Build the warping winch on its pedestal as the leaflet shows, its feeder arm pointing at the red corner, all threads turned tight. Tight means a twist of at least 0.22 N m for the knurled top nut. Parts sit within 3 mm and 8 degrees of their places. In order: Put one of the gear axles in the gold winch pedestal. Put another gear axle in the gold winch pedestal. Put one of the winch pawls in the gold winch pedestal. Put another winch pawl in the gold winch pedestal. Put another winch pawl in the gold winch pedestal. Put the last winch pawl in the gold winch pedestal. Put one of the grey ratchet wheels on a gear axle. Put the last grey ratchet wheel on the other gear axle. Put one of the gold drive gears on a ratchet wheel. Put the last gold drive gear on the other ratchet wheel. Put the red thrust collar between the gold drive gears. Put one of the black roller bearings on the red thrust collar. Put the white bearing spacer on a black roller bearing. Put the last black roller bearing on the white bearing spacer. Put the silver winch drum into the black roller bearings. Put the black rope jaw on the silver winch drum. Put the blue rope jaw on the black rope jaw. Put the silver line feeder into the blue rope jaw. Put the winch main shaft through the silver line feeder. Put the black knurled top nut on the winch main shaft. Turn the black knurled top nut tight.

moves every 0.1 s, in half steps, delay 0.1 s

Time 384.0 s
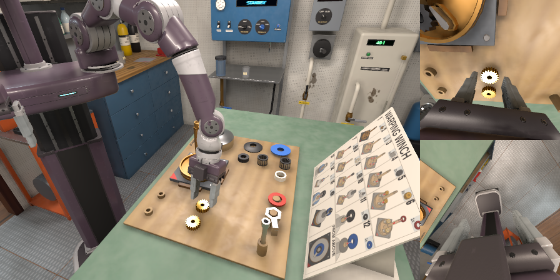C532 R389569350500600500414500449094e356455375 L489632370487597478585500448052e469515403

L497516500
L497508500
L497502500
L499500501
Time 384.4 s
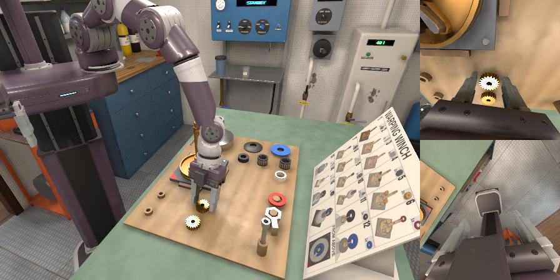C532 R390569350500600500414500449094e356455375 L489636370486597478585500448052e469519403

hold
hold
L497498500500500500460
L497498500500500500460
L497498500500500500460
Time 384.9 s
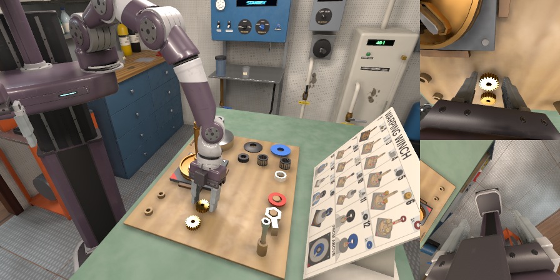C532 R390569350500600500414500449094e356455375 L489636370487597478585500448046e469519403

L497498500500500500490
L496498502500500500490
L496498502500500500490
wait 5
L499476504
L503454511500498500500
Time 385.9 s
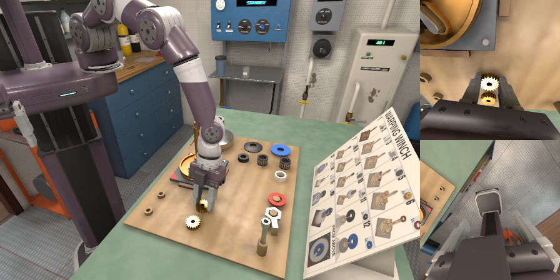C532 R390569350500600500414500449094e356455375 L489636370486597478585500448036e469519403

L517442538500488500500
L529446565500480500500
Re500500500 L540448583500476500500e523448554
L542452590500474500500
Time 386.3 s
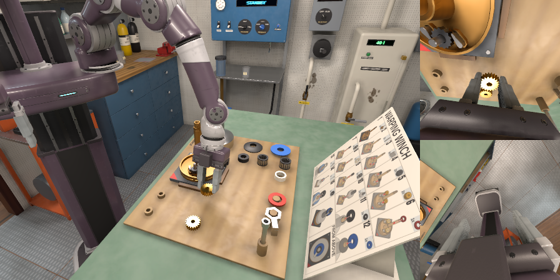C532 R389569350500600500414500449094e356455375 L494625379489597477590500456036e470509409

L542452590503474500500
L537456592503474500500
L529464595500472500500
L515474601500472500500
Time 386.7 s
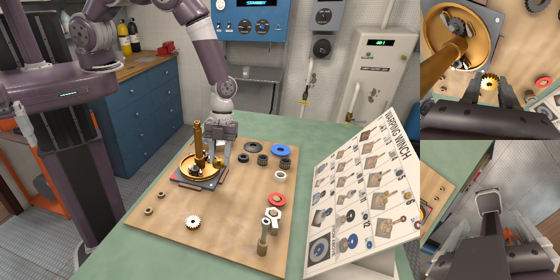C532 R390569350500600500414500449094e356455375 L503616398494597475597500474036e474500422

L491484601500472500500
L467492595501470501500
L437498567503470500500
L419502537503474500500
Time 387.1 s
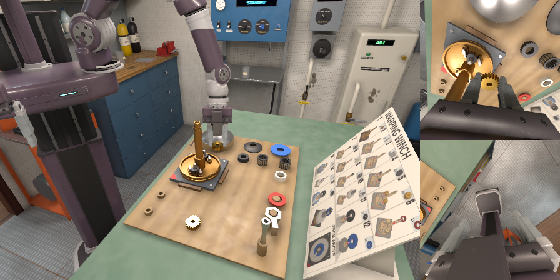C532 R390569350500600500414500449094e356455375 L500614418499597474600500496036e472494436

L434512515501484501500
L463520507500492500500
L486516503
hold
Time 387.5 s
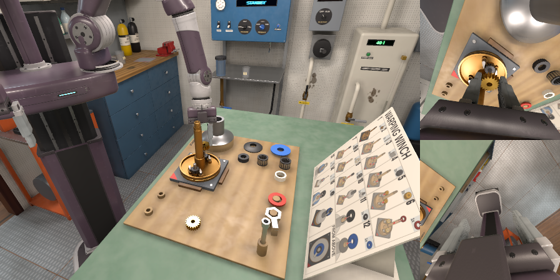C532 R389569350500600500414500449094e356455375 L489617421502597475600500506036e466494439

hold
hold
L494498500500500500500
L497502500
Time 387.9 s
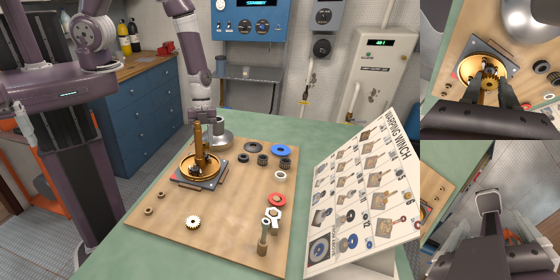C532 R390569350500600500414500449094e356455375 L489617422502597475600500506036e466495439

L499506501
L499508501
L497510500
L497508500
